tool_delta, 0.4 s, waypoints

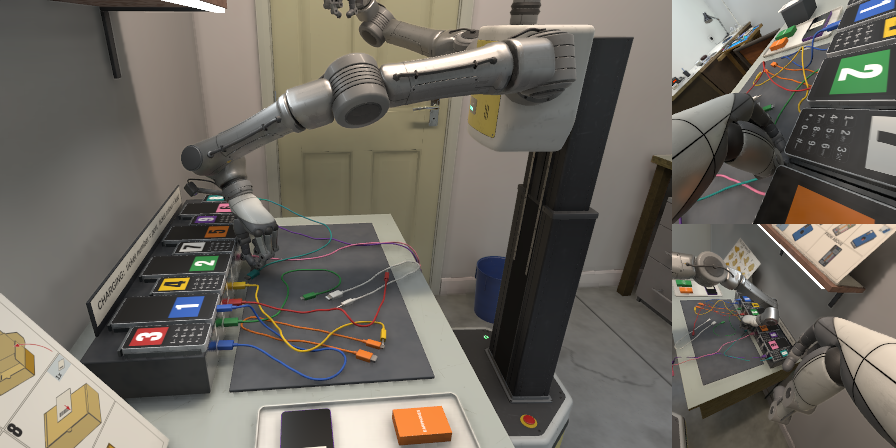R 22 -32 1287, 13 98 -12, -71 1 -70, 12, tips 16 31 122, 18 71 124, 7 47 80, -11 44 71. L -173 455 790, -1 100 -8, -76 4 65, 0, tips 19 -46 123, 19 -60 124, 6 -47 79, -11 -43 71. Base. Camera 487, 0 41 91, 100 0 0

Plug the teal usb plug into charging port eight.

R500500500500500500499t500499500i500500500m500500500r500500500 L503498499499502514503t498512500i499492500m500500501r500500500 B500500500
